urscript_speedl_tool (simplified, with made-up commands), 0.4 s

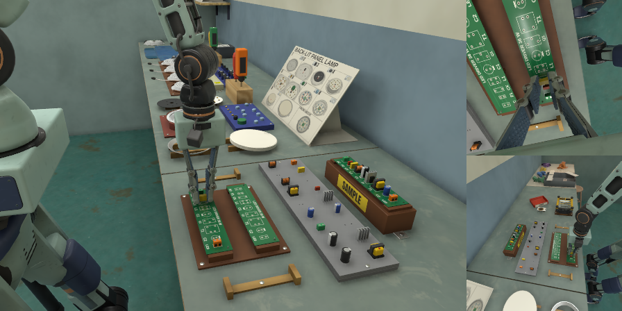R -67 417 656, 0 100 0, -97 0 -25, 17. Base. Camera 467, 0 45 90, 100 0 0

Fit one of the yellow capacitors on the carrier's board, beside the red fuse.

speedl(in_tool([0.000, 0.000, 0.018, 0.00, 0.00, 0.00]), a=5)
rq_move(238)
set_base([0.000, 0.000, 0.000])
